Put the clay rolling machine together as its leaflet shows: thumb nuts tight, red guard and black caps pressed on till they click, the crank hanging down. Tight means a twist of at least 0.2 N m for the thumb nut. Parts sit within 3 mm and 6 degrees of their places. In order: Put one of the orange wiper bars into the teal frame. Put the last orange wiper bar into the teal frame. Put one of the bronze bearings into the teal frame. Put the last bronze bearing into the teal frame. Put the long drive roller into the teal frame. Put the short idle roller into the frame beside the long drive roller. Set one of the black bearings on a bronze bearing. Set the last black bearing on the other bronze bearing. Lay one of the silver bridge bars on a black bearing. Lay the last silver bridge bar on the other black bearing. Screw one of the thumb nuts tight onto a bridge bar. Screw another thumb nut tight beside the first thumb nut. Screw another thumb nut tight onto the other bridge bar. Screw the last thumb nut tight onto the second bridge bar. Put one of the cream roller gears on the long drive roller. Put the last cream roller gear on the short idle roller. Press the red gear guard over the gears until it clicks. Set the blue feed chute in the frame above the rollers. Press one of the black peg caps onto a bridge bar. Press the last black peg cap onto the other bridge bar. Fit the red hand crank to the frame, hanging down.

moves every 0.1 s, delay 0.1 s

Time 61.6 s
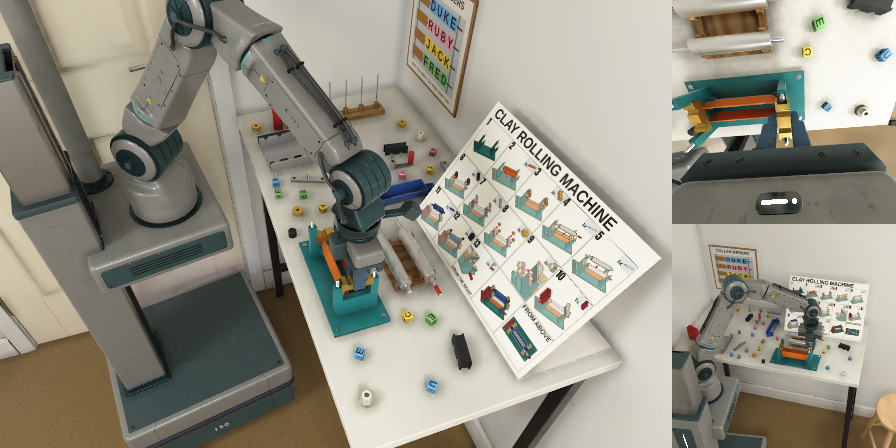C546 R506679385499600500532500405019e448582439

R500504500
R500505500
R499505501
R499505501e504502502
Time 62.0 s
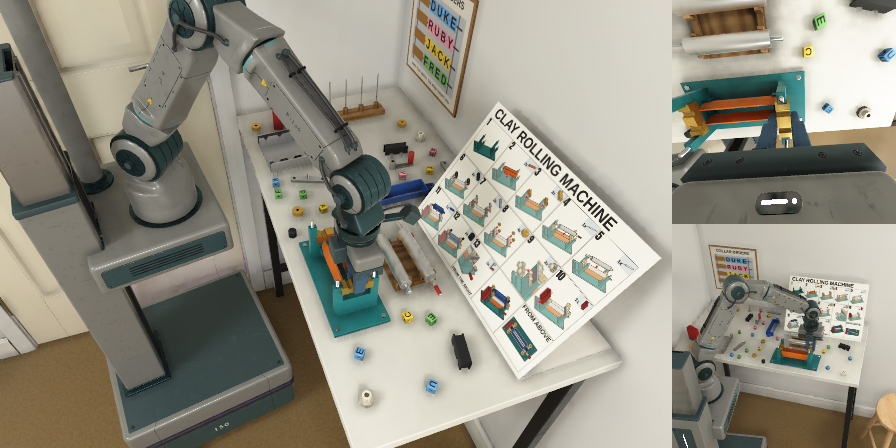C546 R506681385500600500532500405019e449582439

R500504500
R500505500
R500505500
R500505500
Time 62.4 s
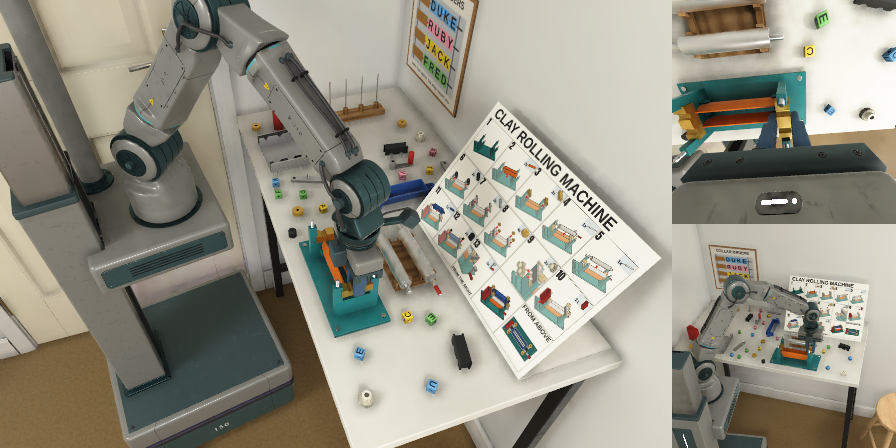C546 R506683385500600500532500405019e450583439

R500504500
R500504500
R500505500
R500505500
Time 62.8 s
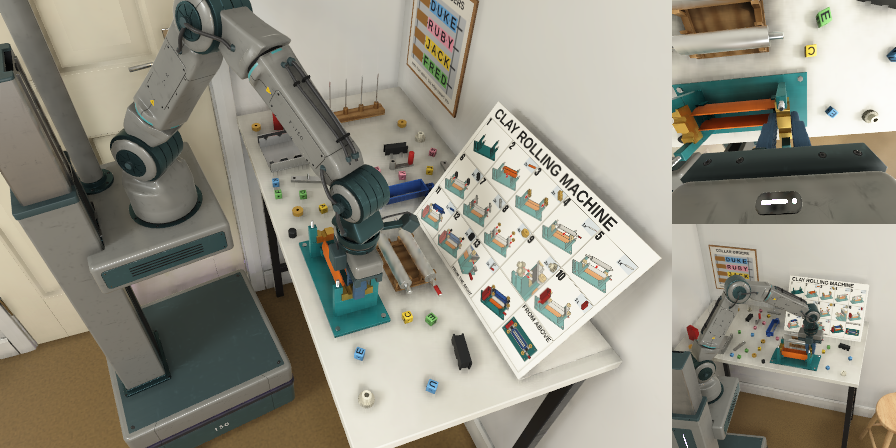C546 R506685385500600500532500405019e451584439

hold
hold
R500499500
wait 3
R500500500500500500515
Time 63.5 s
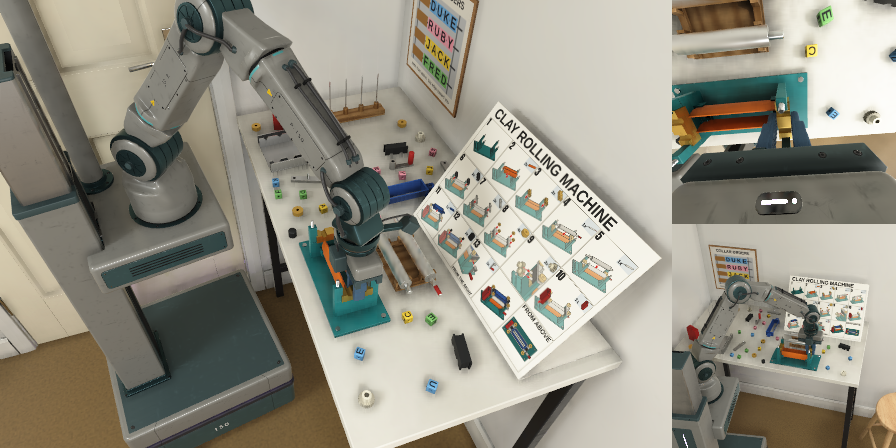C546 R506686385500600500532500405019e451584439

R500500500500500500508
hold
hold
R500497500
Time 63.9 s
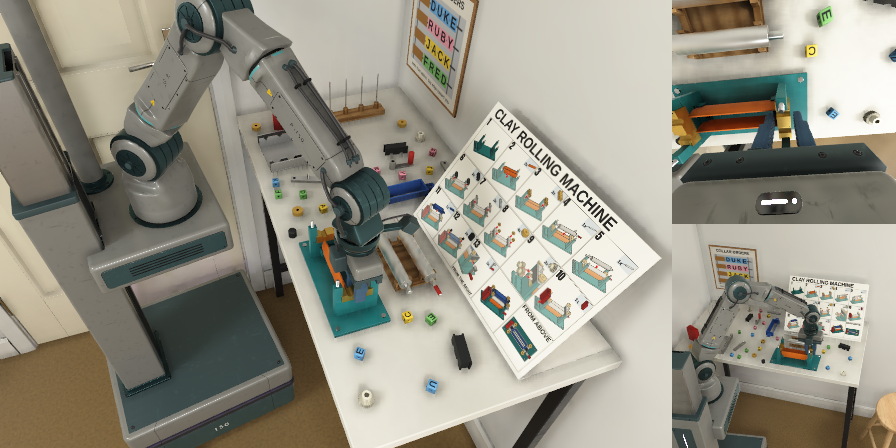C546 R506686385500600500532500405027e451584439

R500490500
R499485500
R499486500
R500491500
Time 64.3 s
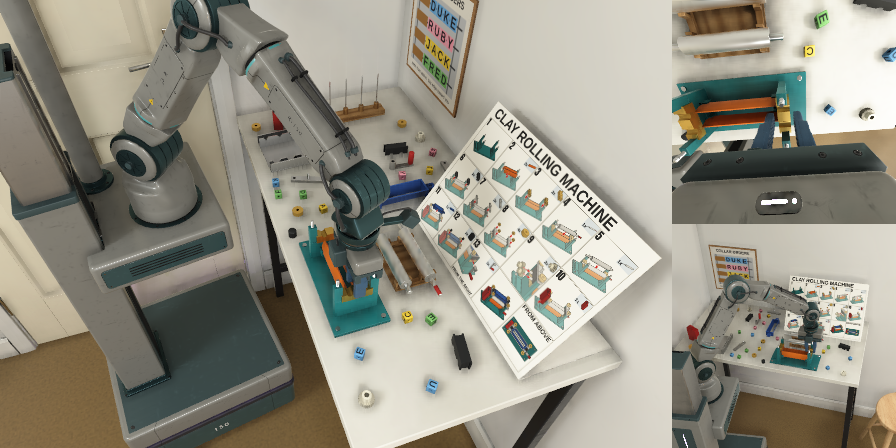C546 R505682385500600500532500405027e450583439

hold
R500499500
hold
hold
R503489503500508500512
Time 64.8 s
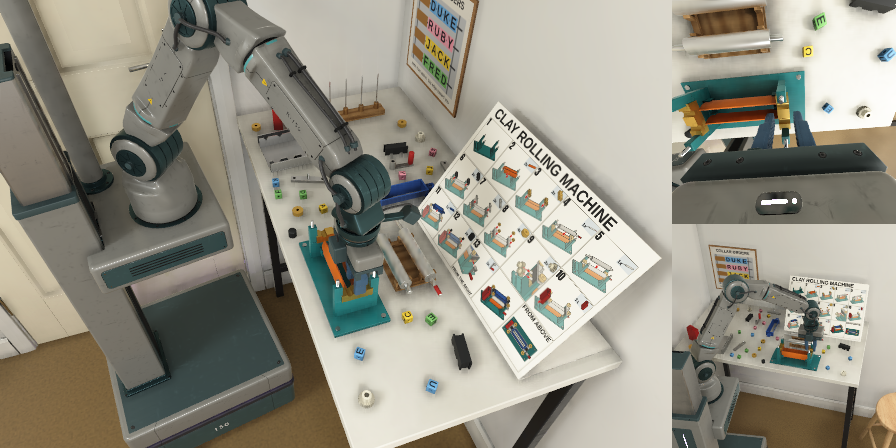C546 R506680385500600500532500405027e449583440

R507477507500518500500
R514468514500528500500
R521467521500536500500
R531474529500539500500
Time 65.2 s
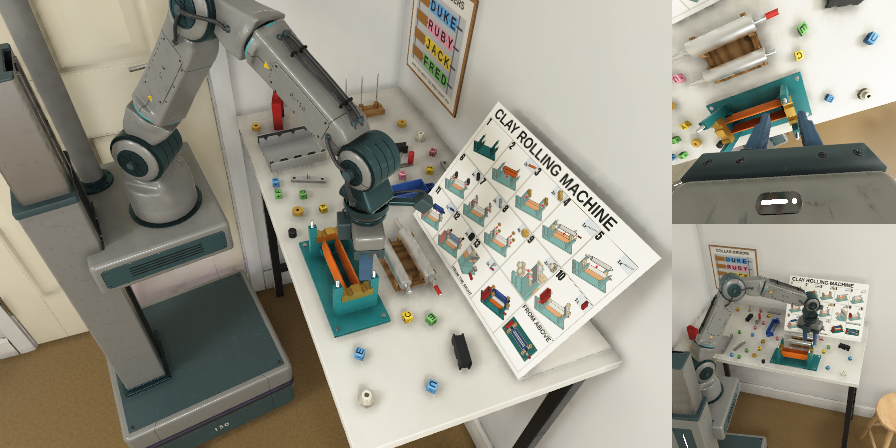C546 R510670389500600500501500400039e448581443

R538485536500539500500
R541497539501539500500
R540507539501539500500
R535520533500540500500
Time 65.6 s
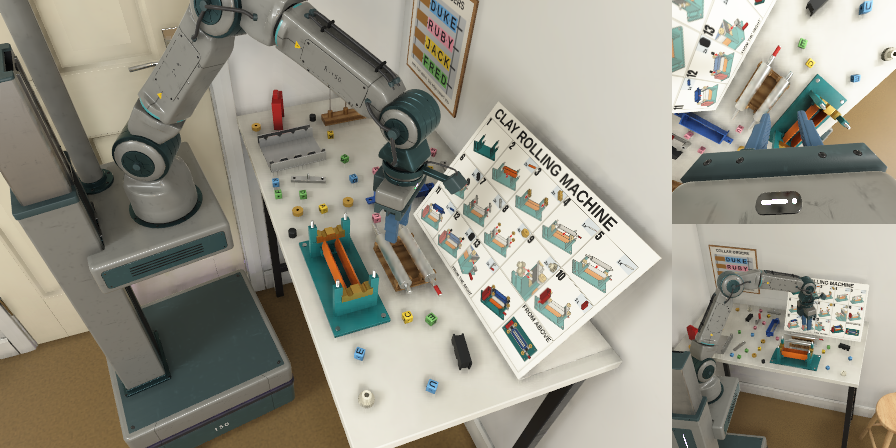C546 R526665405500600500446500416039e454584452

R528532527500541500500
R519539519500537500500
R512540511500531500500
R506532506500518500500
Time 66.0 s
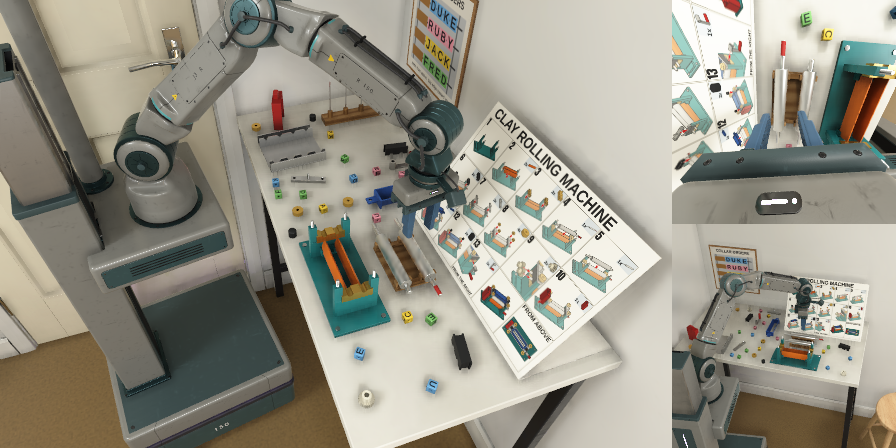C546 R536679415499600500409499458039e465593460

R502521502
R500509501500501499500
R500503500
hold
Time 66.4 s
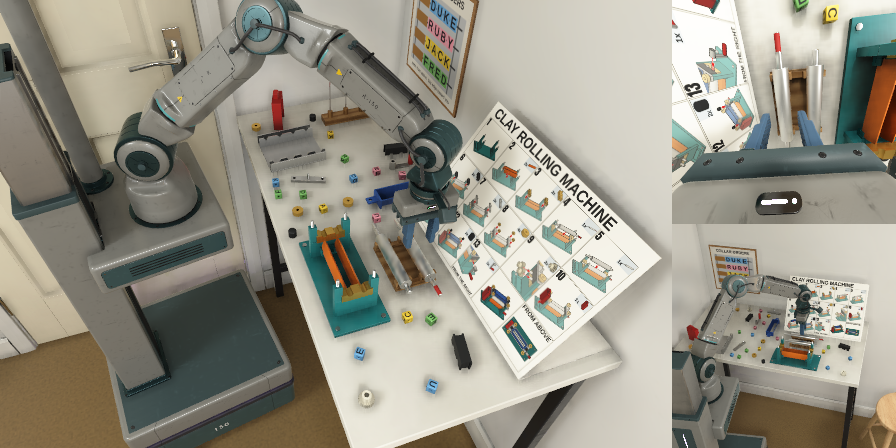C546 R537687416499600500405499468039e469597461

hold
R500507500
R499515500500499500500
R499520500
R500519499
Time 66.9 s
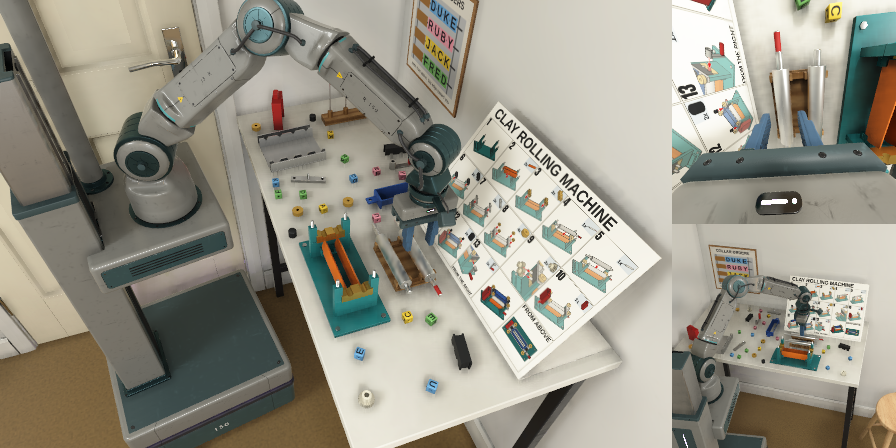C546 R537690416499600500405499467039e470598461

R500516500
R500511500e505506502
R500506500
hold
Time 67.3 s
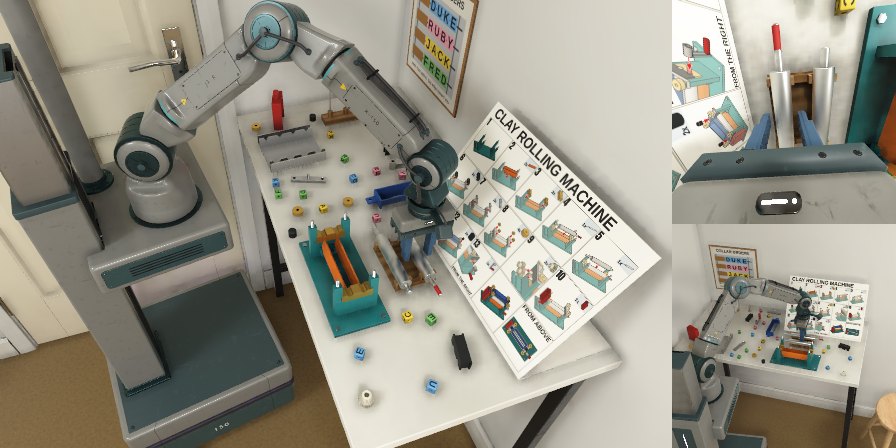C546 R537697416499600500406499467039e472600461

hold
R500500500500500500461
hold
hold
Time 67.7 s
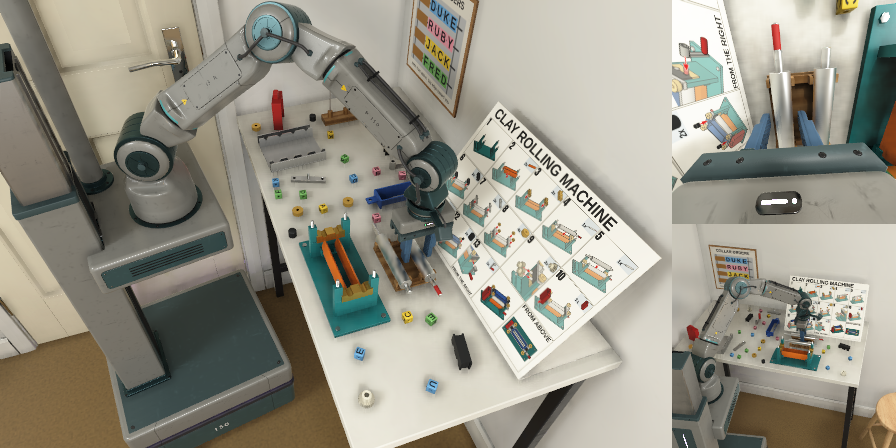C546 R538697416499600500406499467031e473601461

hold
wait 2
R500491500
R499481500
R497472499
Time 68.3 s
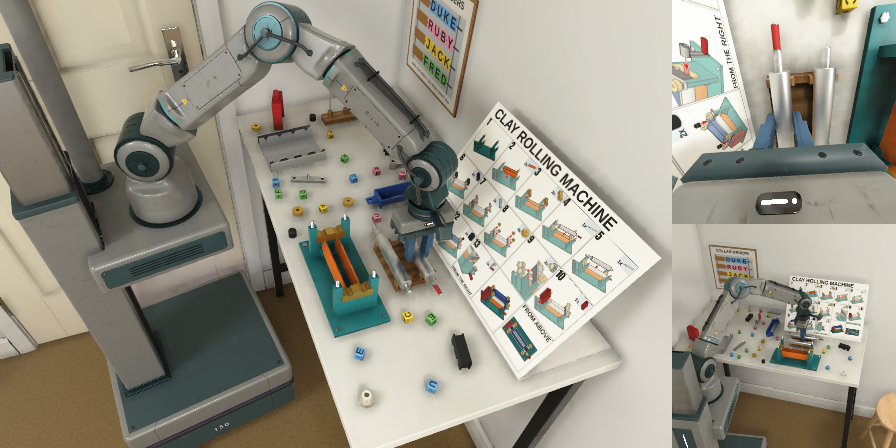C546 R538696416499600500406499467024e472600461

R493466498
R486457495
R477452493
R465458488
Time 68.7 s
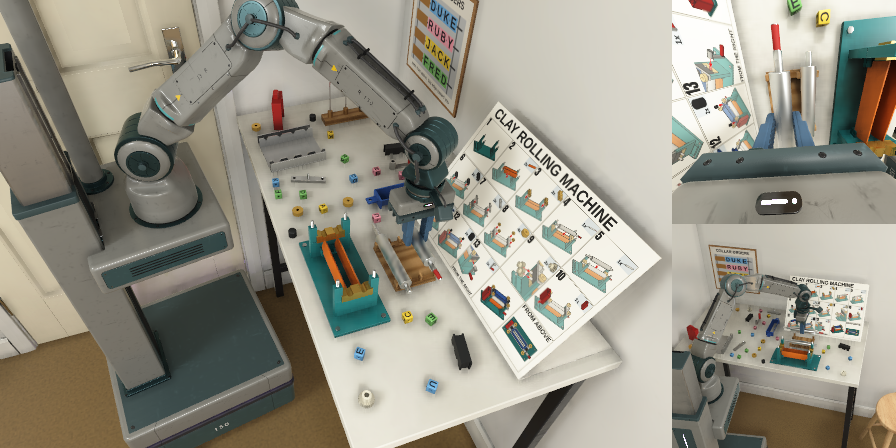C546 R534682415499600500406499467024e466593462

R455470485
R448483482
R445493481
R446502482
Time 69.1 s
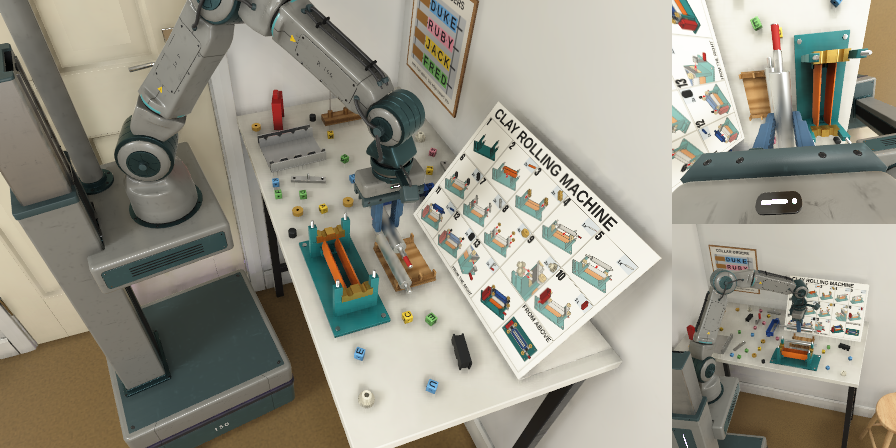C546 R516669409500600500406500467024e451581460

R452508484
R469517489
R486524495
R497524500
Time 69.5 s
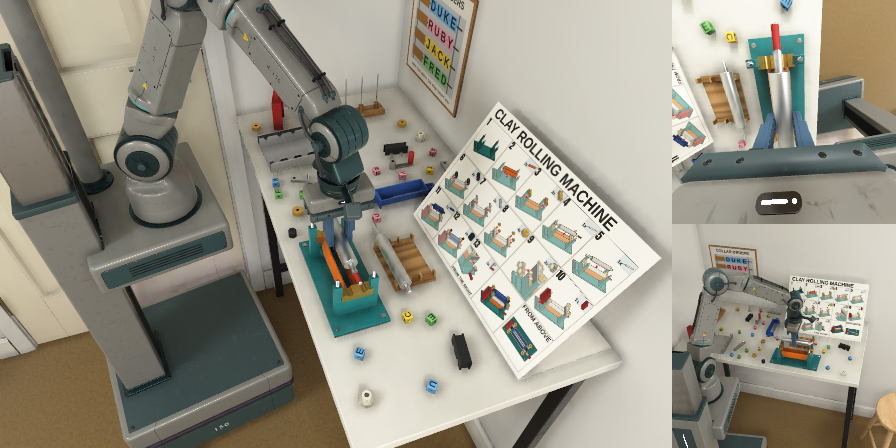C546 R497672402500600500406500467024e441575457

R499518500
R499509500
hold
hold
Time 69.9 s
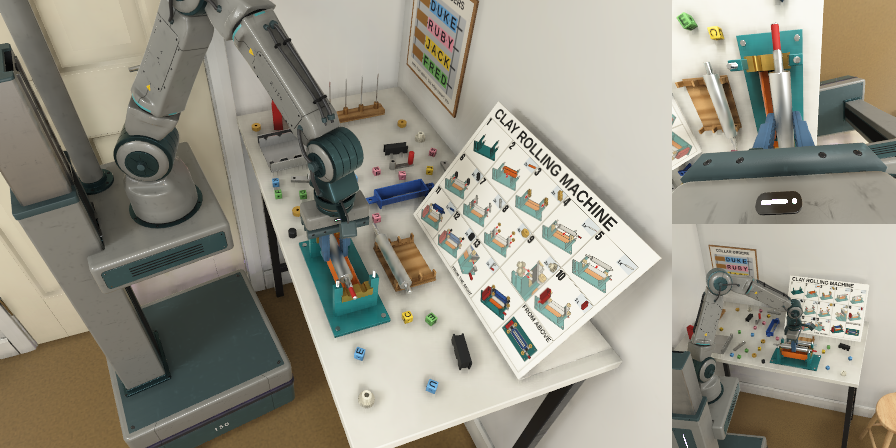C546 R496680402499600500406499467024e444577457

hold
R501500500
R501502500
R501504500501500500500
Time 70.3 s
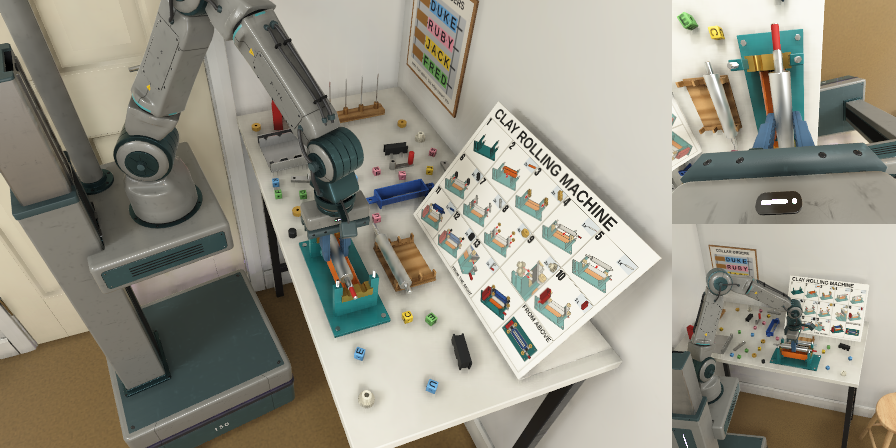C546 R496680402499600500406499467024e444577457

R500504500
R500504500
R499505500
R500505500
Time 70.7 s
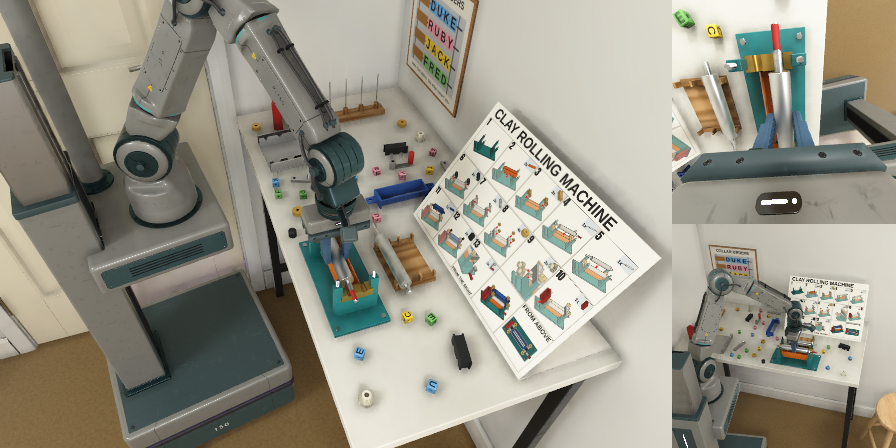C546 R497683402499600501406499467024e445578456

R500504500
R500504500
R500505500
R500504500
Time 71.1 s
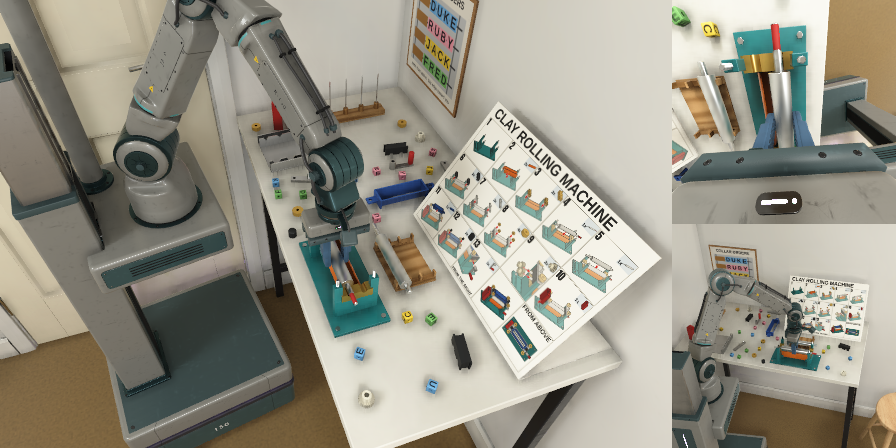C546 R496685402499600501406499467024e446579456

R500502500
hold
hold
R500501500500500500515
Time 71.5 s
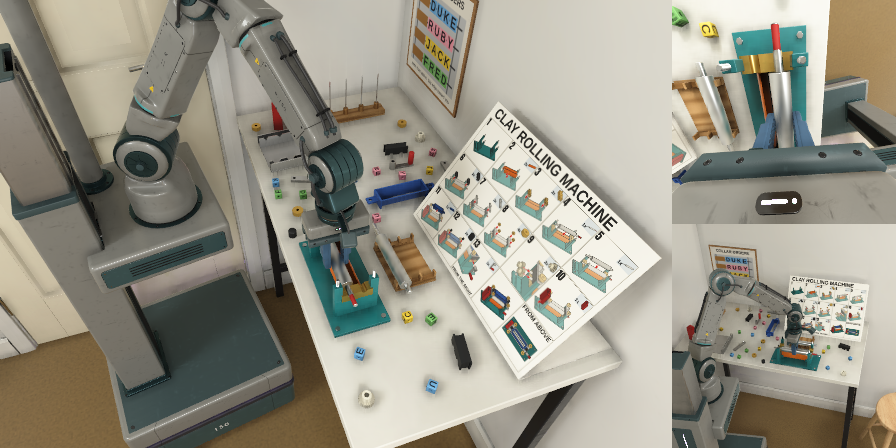C546 R496686402499600500406499467024e447579456

R500501500500500500509
hold
hold
R500495500
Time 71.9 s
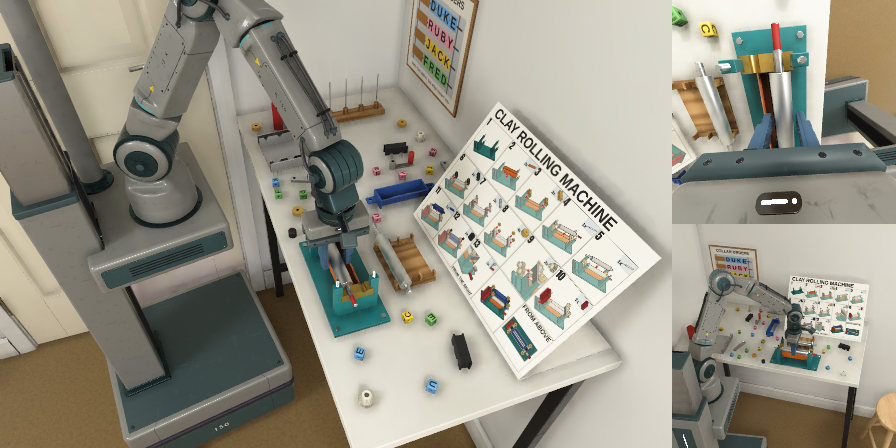C546 R496686402499600500406499467033e447579456

R500486500
R500482500
R500484500
R500490500
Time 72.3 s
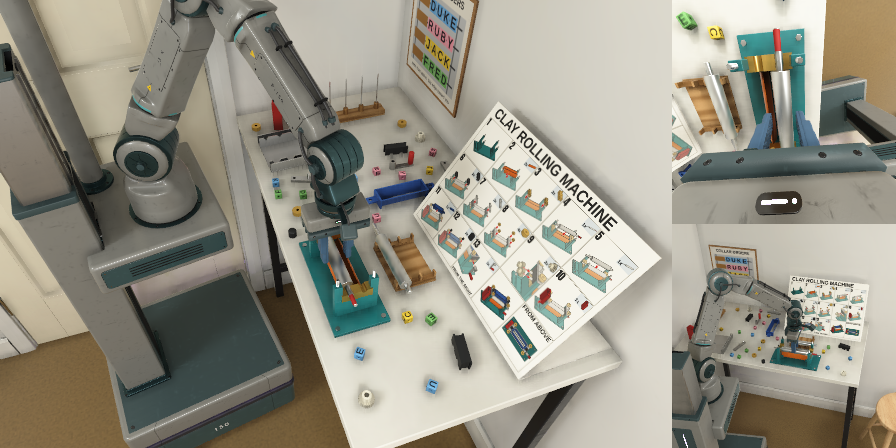C546 R496680402499600500406500467033e445578457

hold
R500499500
hold
hold
R506492502500500500506
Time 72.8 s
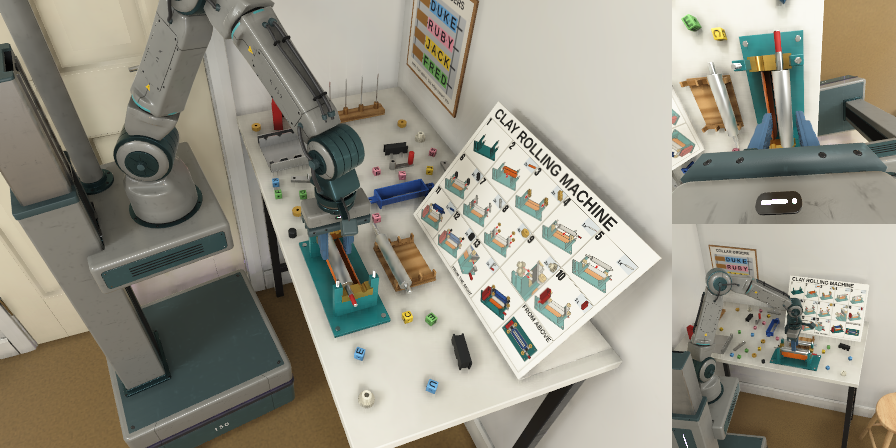C546 R497679402499600500406499467033e443577457

R515485505
R530487511e514507508
R543494515
R551502518
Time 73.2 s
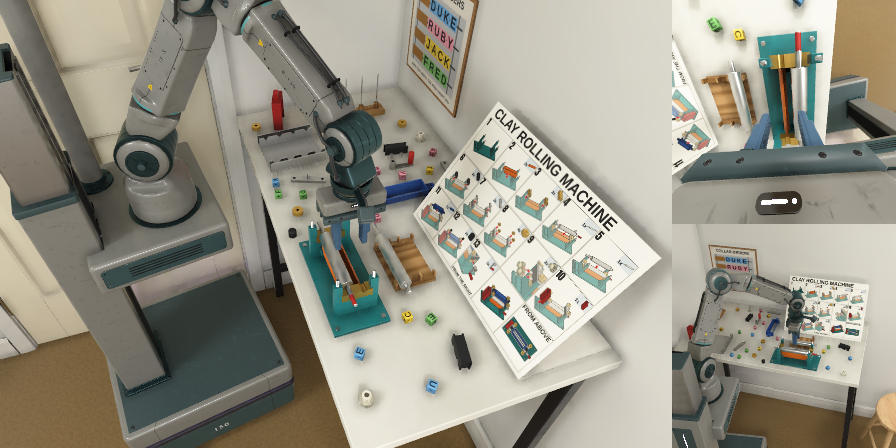C546 R506674405499600500406499467039e446578458

R549509516
R536521512
R522530507
R510527503
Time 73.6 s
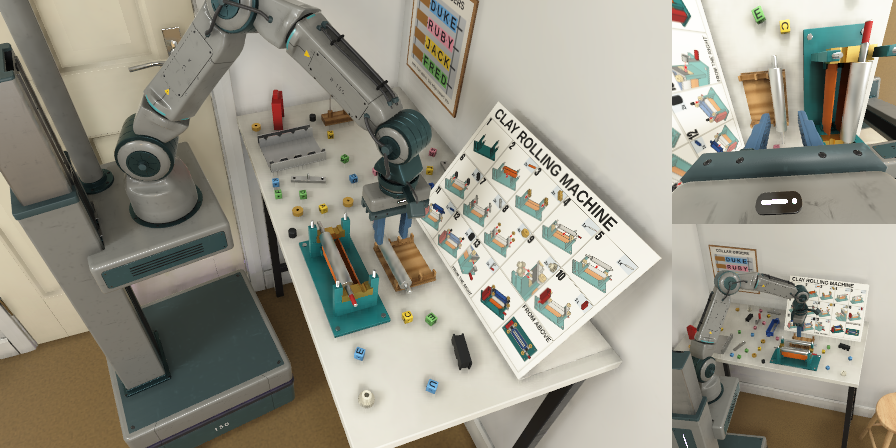C546 R524680411499600500406499467039e459587461

R503518501
R500509501
hold
hold
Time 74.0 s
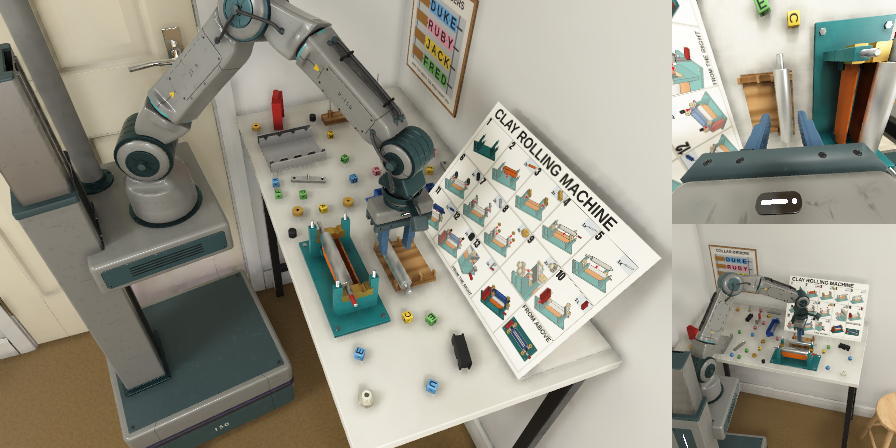C546 R525687412499600500406499467039e463590461

hold
R499507500
R499514499
R500518499
R500517500
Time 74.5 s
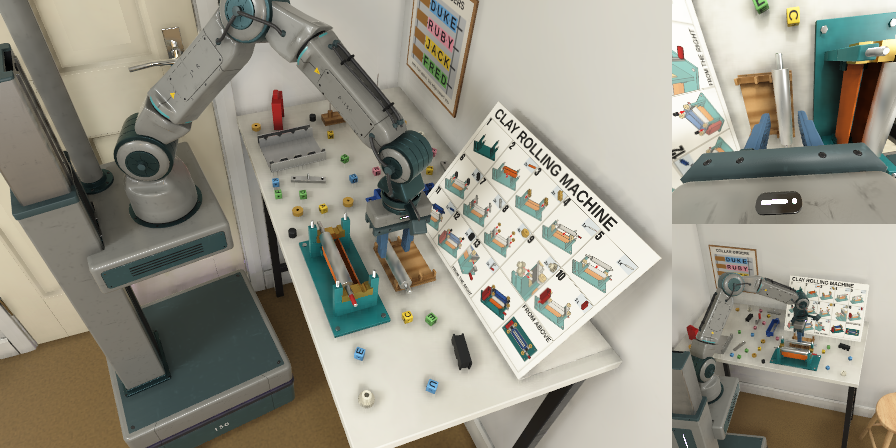C546 R525690412499600500406499467039e464591460

R499514501
R500509500
R500505499
hold
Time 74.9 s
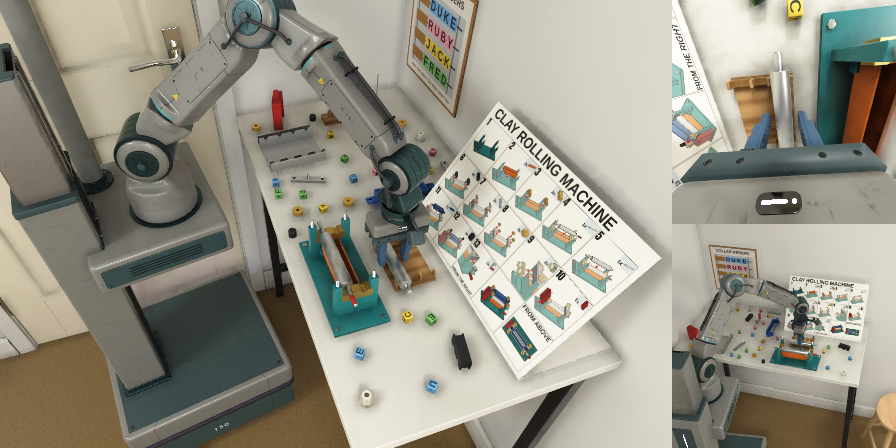C546 R525696412499600500406499467039e466593460

R500501500
R500500500500500500461
hold
hold
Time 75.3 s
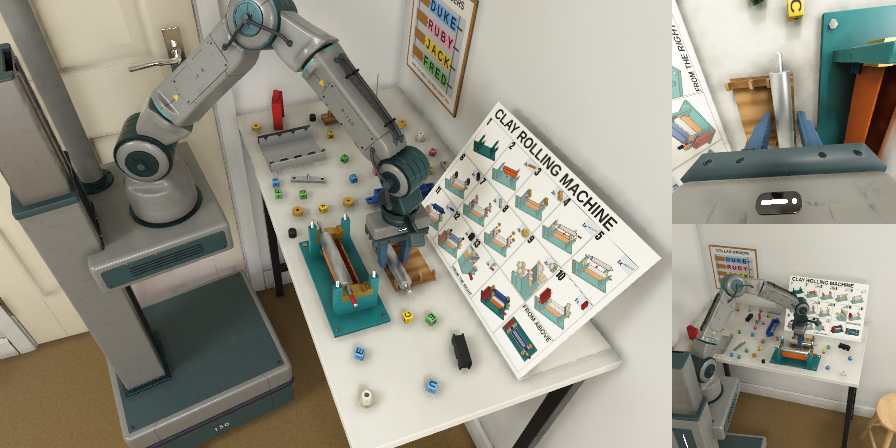C546 R525696412499600500406499467024e466594460

hold
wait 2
R500491500
R499481500500500501500
R497472499499500504500
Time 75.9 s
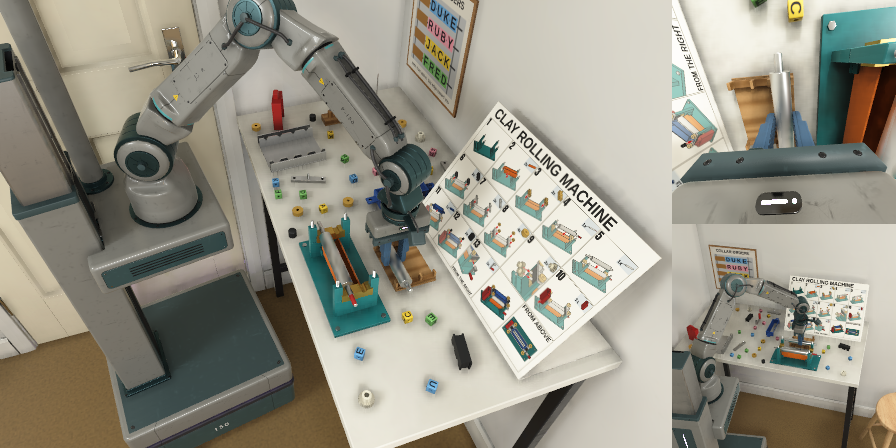C546 R525694412499600500406499467024e466593460

R494466498497500509500
R491456497494500517500
R485448495492500523500
R475450491491500528500
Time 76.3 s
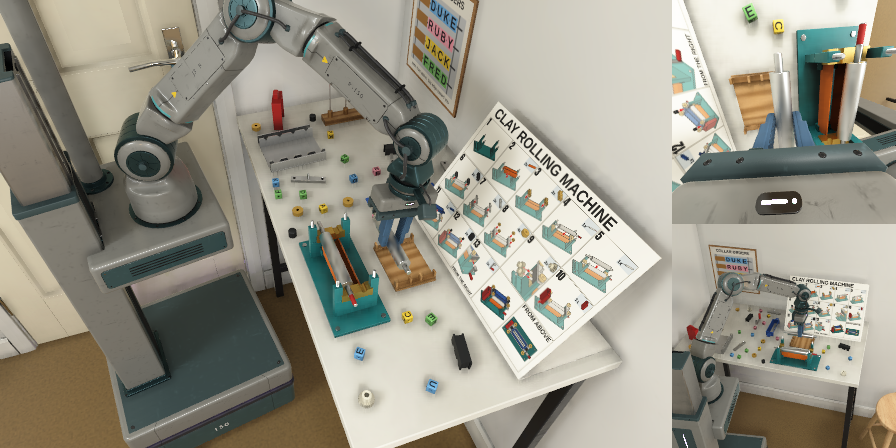C546 R522677410481598494407480468024e465592462

R464459487490500531500
R460487486489501531500
R462514488490500528500e522526512
R474527492493500521500
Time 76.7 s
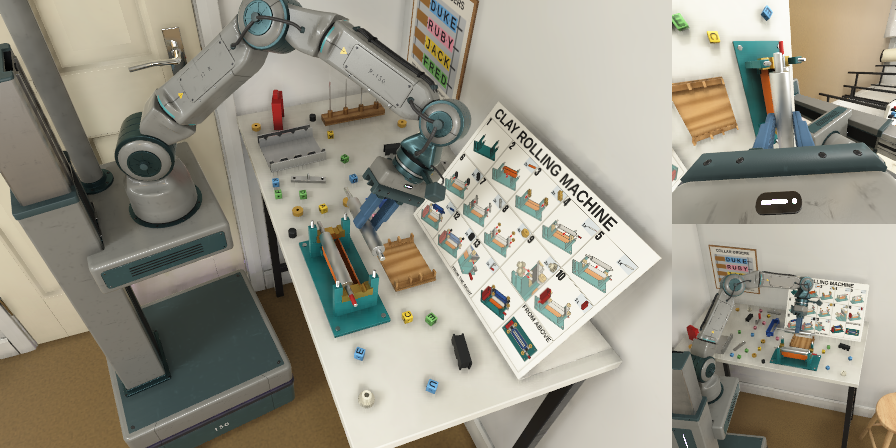C546 R507666405443580481424440475024e470597465

R487528496497500512500
R495523498499500505500
R498518500
R499510500
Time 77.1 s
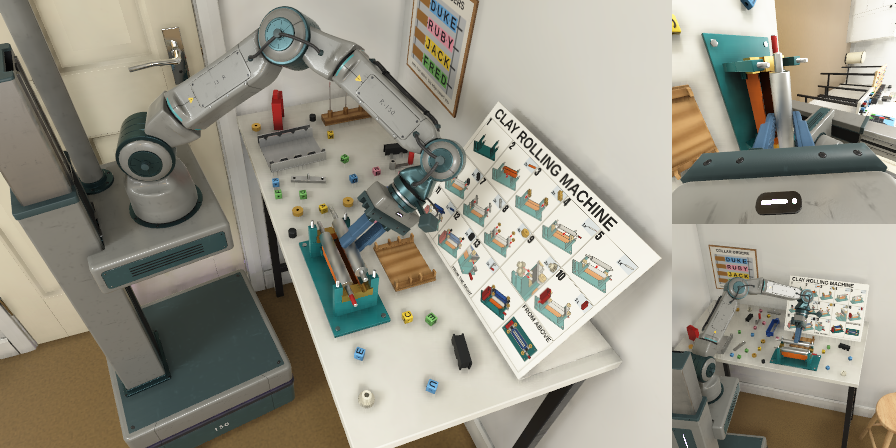C546 R502677403431569477435427478024e477607468

hold
hold
hold
R500500501
R501503501
